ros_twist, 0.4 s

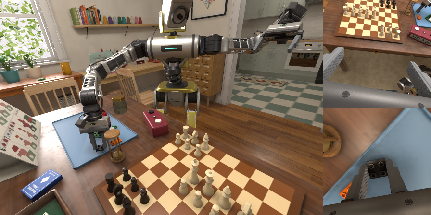R 574 -235 27, 19 8 -98, 38 -93 0, 31. L 266 434 352, 62 -50 -61, -65 -76 -4, 110. Base. Camera 986 155 428, -87 -23 -43, -23 97 -6

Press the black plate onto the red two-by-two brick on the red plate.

right_twist: {linear: {x: -0.041, y: -0.019, z: 0.169}, angular: {x: 0.00, y: 0.00, z: -0.06}}
right_gripper: {position: 0.001}
left_twist: {linear: {x: 0.000, y: 0.000, z: 0.000}, angular: {x: 0.00, y: 0.00, z: 0.00}}
left_gripper: {position: 0.110}
cmd_vel: {linear: {x: 0.000, y: 0.000}, angular: {z: 0.000}}
